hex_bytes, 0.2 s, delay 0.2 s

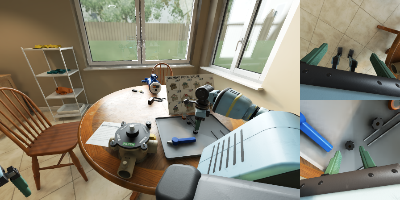R 277 440 541, 0 100 1, 35 -1 93, 46. L -350 341 108, 0 100 0, 56 0 83, 110. Base. Head -56 27. Camera 1269, 0 45 89, 100 0 0

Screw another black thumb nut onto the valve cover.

7FD806904800800800941800800800800800800000800800800800800
